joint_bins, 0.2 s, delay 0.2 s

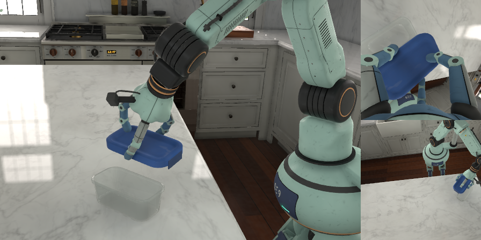R joints -29 20 93 -41 63 151, 512 129 1077, 30 -44 -85, -27 -89 37, 80, tips 0 -59 146, 18 10 142, -53 34 146. Torso joints 268. Camera 571 919 1421, -19 -91 -36, -98 18 4

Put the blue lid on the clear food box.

125 143 114 125 130 130 116 128 128 128 128 128 128 128 128 128 128
